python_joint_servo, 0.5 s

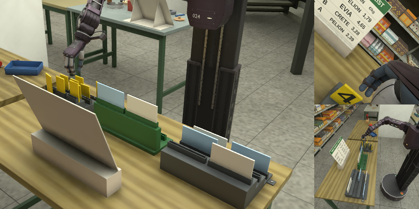R joints 96 54 -118 83 65 -40 54, 601 -320 194, 0 0 -100, 99 -14 0, 17, tips 12 24 105, 20 54 106, 5 54 106, -9 34 55, -18 33 50. Torso joints 802. Base. Camera 1605 559 731, -79 -41 -46, -48 88 4
arm.servo_j([1.677, 0.945, -2.063, 1.441, 1.137, -0.703, 0.942])
arm.gripper.move(0.017)
arm.move_thumb(0.012, 0.024, 0.105)
arm.move_index(0.020, 0.054, 0.106)
arm.move_middle(0.005, 0.054, 0.106)
arm.move_ring(-0.009, 0.034, 0.055)
arm.move_little(-0.018, 0.033, 0.050)
torso.move(0.802)
base.move(0.000, 0.000, 0.000)

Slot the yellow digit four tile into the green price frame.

arm.servo_j([1.652, 0.870, -2.062, 1.322, 1.203, -0.668, 0.884])
arm.gripper.move(0.018)
arm.move_thumb(0.012, 0.023, 0.105)
arm.move_ring(-0.009, 0.034, 0.056)
